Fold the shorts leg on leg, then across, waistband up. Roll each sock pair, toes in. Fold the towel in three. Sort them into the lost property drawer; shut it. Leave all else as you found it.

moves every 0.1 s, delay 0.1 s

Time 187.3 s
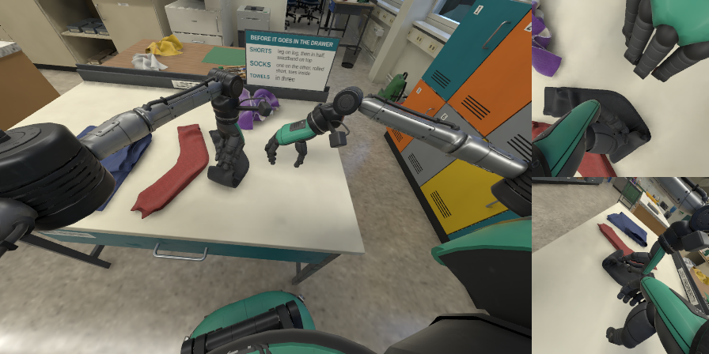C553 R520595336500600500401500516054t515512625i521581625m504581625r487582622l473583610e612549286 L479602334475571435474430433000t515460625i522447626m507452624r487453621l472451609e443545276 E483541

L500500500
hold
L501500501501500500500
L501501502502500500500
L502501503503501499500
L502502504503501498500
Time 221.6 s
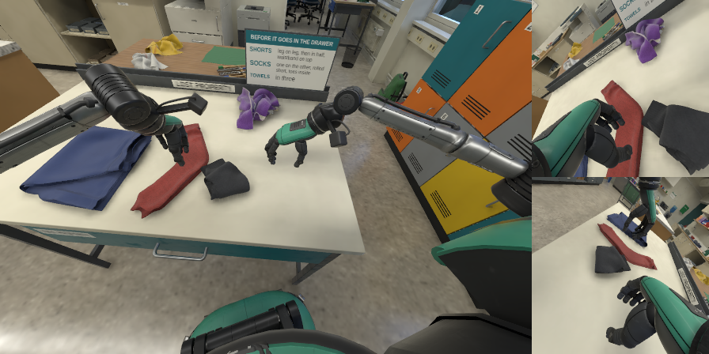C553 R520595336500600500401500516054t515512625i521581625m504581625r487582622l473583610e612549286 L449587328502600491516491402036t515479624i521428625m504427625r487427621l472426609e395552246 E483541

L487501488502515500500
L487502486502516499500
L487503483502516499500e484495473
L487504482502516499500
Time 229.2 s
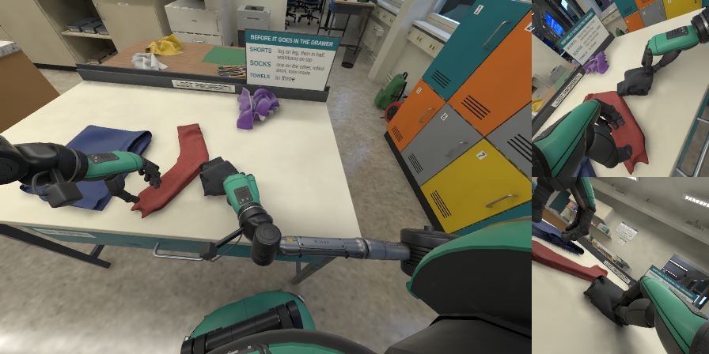C553 R482606318473578557466437570000t515549623i522553626m505546625r487547622l472549609e590589273 L434595304500600500450500414036t515479624i521428625m504427625r487427621l472426609e381546210 E483541

R503491501494497497500
R504489501493496497500
R505490501492495496500
R505491502491494496500e509483513
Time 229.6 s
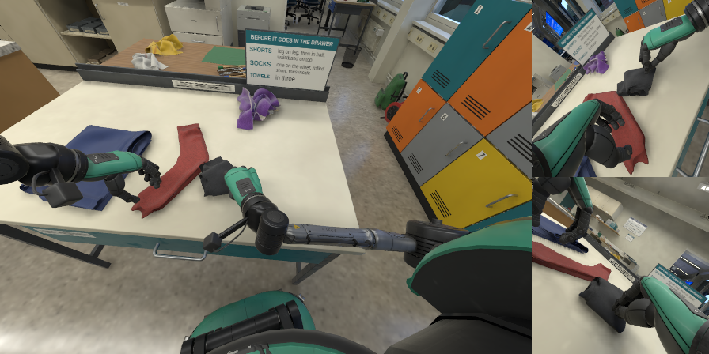C553 R483603318474583549460445573000t515549624i522553626m505546625r487547622l472549609e591587276 L434595304500600500450500414036t515479624i521428625m504427625r487427621l472426609e381546210 E483541

R507492502492493495500e511481513
R509492502492492495500
R510494501492492495500t500495501i499497499m499504500r500504500l500502500
R509495502493493496500t500494501l500504500
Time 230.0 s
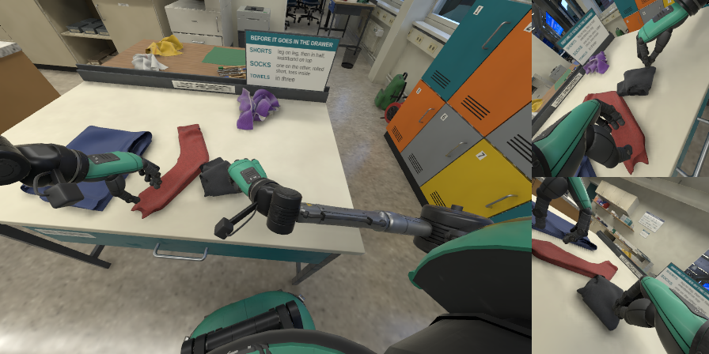C553 R487600319477591535447458574000t515548624i522553627m505546625r487547622l472549609e597578282 L434595305500600500450500414036t515479624i521428625m504427625r487427621l472426609e381546210 E483541

R508496502494494497500i499497499
R507497501495496497500t500501499i499494498m500502500
R505498501497497498500t501508497i498491497m500501500
Rt501507497i499491497
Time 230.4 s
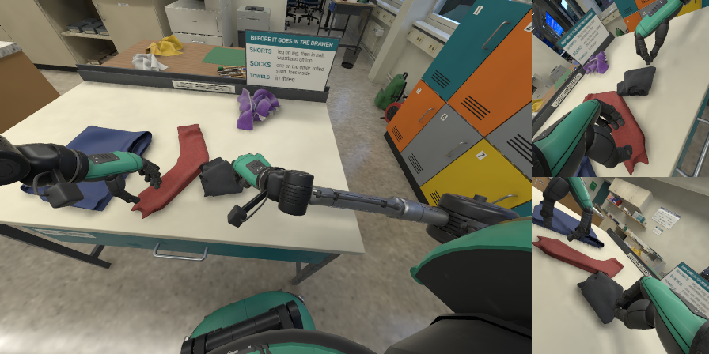C553 R490600319478594527441465573000t515547623i522554627m504547624r487551622l472553609e600574283 L434595305500600500450500414036t515479624i521428625m504427625r487427621l472426609e381546210 E483541

R501500500t500502499i499494498m499502501
Rt500497500i500496499m499503502
Rt500497500
hold
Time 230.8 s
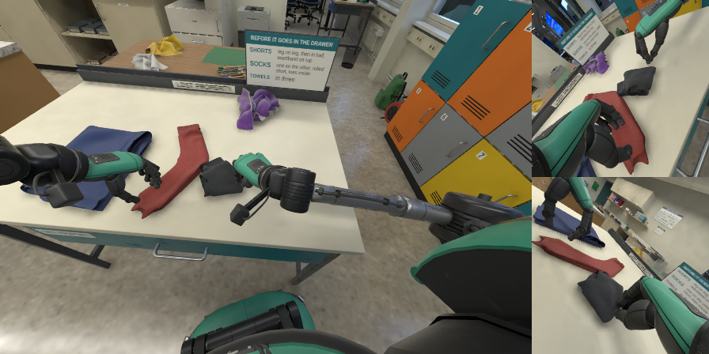C553 R490599319478594527440465573000t515546623i522554627m503548625r487551622l472553609e601573283 L434595305500600500450500414036t515479624i521428625m504427625r487427621l472426609e381546210 E483541

hold
Rt500501499m500501500
hold
Rt500502499
hold
R498499501499501499500t500495501i501507502m500506501r500506501l499506501
R496498501498503499500t500481502i501519502m499514501r500514501l498515502
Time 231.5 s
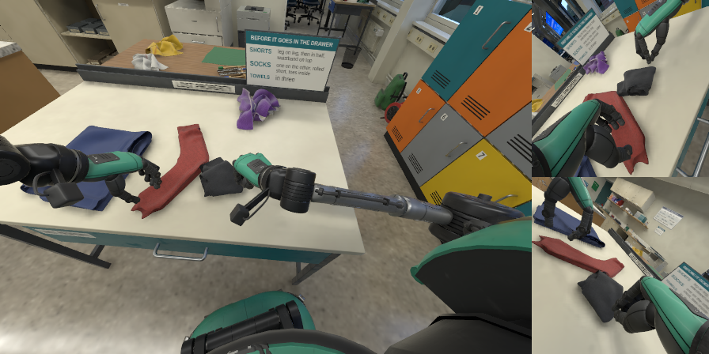C553 R490599319479594527441466573000t514543623i522553627m503552626r487552622l472554610e600573283 L434595305500600500450500414036t515479624i521428625m504427625r487427621l472426609e381546210 E483541

R493498502498505499500t500471501i501525500m500526500r500523500l500524500
R491497502498506499500t500476500i499521499m501521500r500523499l501520499
R489496502497508498500t501486499i499514498m501514499
R488496502496509497500i499506498l501506499
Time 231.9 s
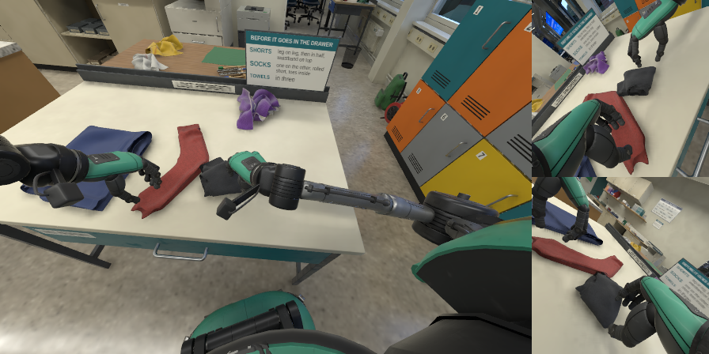C553 R486598320483595525447470579048t514515624i522579627m504577626r487578622l472579610e592578286 L434595305500600500450500414036t515479624i521428625m504427625r487427621l472426609e381546210 E483541

R486496502496509497500t501499500
R486496503496509498500i500499499
R488496503496509498500i499499500
R490496503497508498500
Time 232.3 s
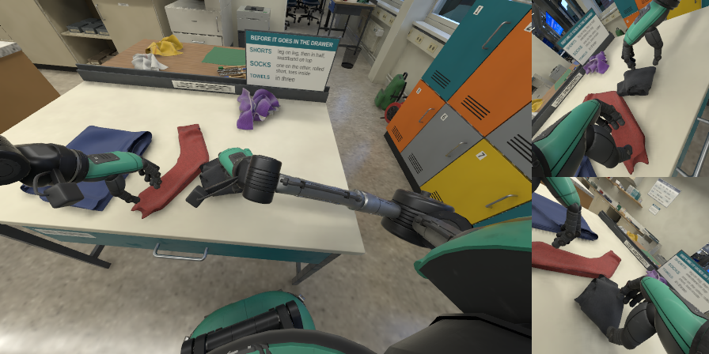C553 R481597321489597521457477587051t515514624i521580626m504579625r487580622l472582609e580582290 L434595305500600500450500414036t515479624i521428625m504427625r487427621l472426609e381546210 E483541

R492497502498506498500
R494498501499504499500
R497499500
hold
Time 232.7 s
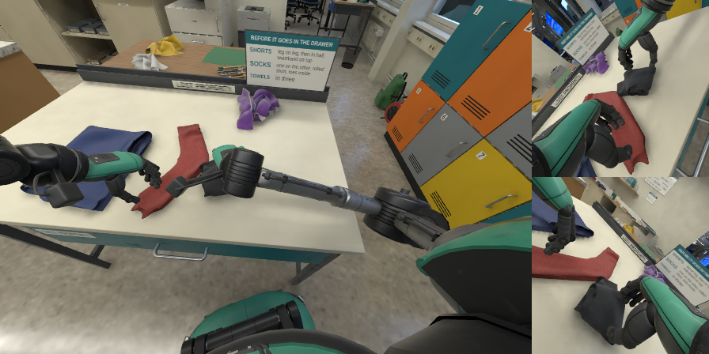C553 R479596321492598519462479590051t515514624i521579626m504579625r487580622l472582609e574583291 L434595305500600500450500414036t515479624i521428625m504427625r487427621l472426609e381546210 E483541

hold
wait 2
R498500500499500500500
R496502500498500500500
R494503500498500499500
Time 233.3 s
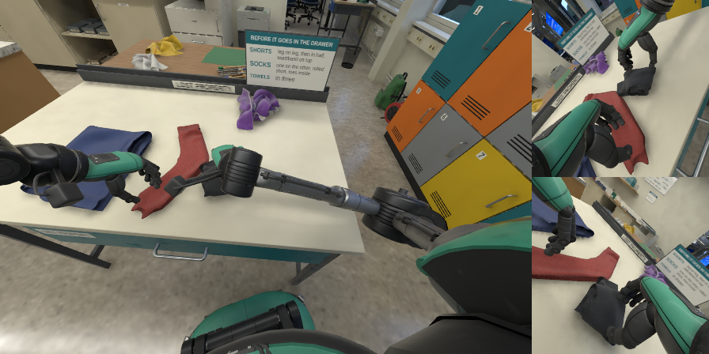C553 R478597321492598518462481590051t515514624i521579626m504579625r487580622l472582609e573583291 L434595305500600500450500414036t515479624i521428625m504427625r487427621l472426609e381546210 E483541

R493505501497500499500
R493506501497500499500
R494508501497500499500
R496509500498500499500
